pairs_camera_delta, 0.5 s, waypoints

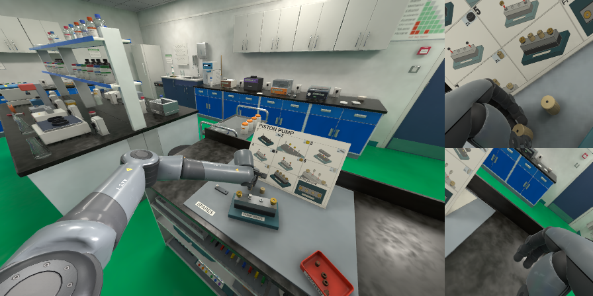R 555 233 312, -1 85 52, 59 -41 69, 56, tips 17 11 124, 27 83 125, 6 83 124, -16 83 121. L 143 185 738, -5 89 46, -52 37 -77, 14, tips 17 -31 123, 25 -60 124, 6 -63 125, -13 -40 65. Base. Camera 583, 0 -85 -52

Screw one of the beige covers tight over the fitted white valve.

R: position x=+0 y=+0 z=+0 grip=-1 thumb thumb_x=+0 thumb_y=+0 thumb_z=+0 index index_x=+0 index_y=+0 index_z=+0 middle middle_x=+0 middle_y=+0 middle_z=+0 ring ring_x=+0 ring_y=+0 ring_z=+0 | L: position x=-9 y=-51 z=-79 rotation rx=-0.3 ry=-37.7 rz=-23.2 grip=-14 thumb thumb_x=+1 thumb_y=-14 thumb_z=-4 index index_x=-1 index_y=+7 index_z=-2 middle middle_x=+0 middle_y=+8 middle_z=-3 ring ring_x=+0 ring_y=+0 ring_z=-6 | base forward=+0 left=+0 turn_left=+0.0
